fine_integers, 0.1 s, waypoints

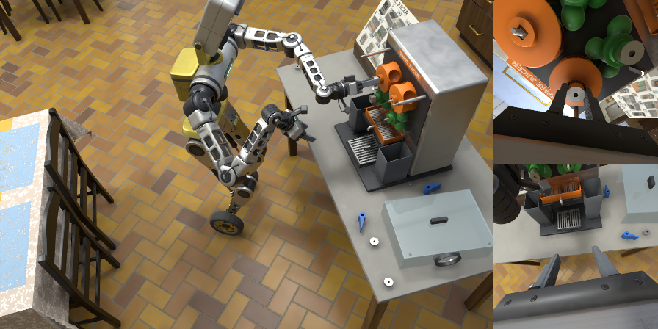R 480 -214 336, 54 36 -76, 56 -83 0, 60. L 693 47 385, 87 48 1, -39 71 -59, 30. Base. Camera 669 -1230 1538, -25 55 -80, 96 26 -12
48012,-21422,33636,-26530,-8126,-9722,6013,69273,4736,38541,-8446,13188,-1008,3036,0,0,0

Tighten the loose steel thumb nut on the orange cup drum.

48020,-21391,33658,-26534,-8128,-9719,6013,69174,4852,38534,-5071,14922,2899,0,0,1,1
